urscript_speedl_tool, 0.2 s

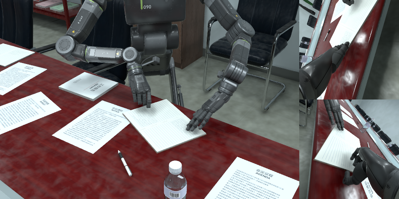R -43 785 1237, 5 98 -17, 28 -18 -94, 26, tips 16 18 107, 16 75 107, 6 44 74, -10 40 66, -21 39 60. L 219 795 1099, 14 97 -22, 96 -8 26, 29, tips 56 -104 74, 26 -143 98, 4 -154 101, -18 -145 98, -39 -120 89. Camera 796, -2 52 85, 100 4 0

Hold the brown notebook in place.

speedl(in_tool([0.001, -0.002, -0.002, 0.00, 0.00, 0.00]), a=5) # right
rq_move(185) # right
set_thumb([0.000, 0.000, 0.000]) # right
set_index([0.000, 0.000, 0.000]) # right
set_middle([0.000, 0.000, 0.000]) # right
set_ring([0.000, 0.000, 0.000]) # right
set_little([0.000, 0.000, 0.000]) # right
speedl(in_tool([0.013, 0.005, 0.038, 0.00, 0.00, 0.00]), a=5) # left
rq_move(179) # left
set_thumb([0.000, 0.000, 0.000]) # left
set_index([0.003, 0.005, 0.004]) # left
set_middle([0.000, 0.000, 0.000]) # left
set_ring([0.000, 0.000, 0.000]) # left
set_little([0.000, 0.000, 0.000]) # left
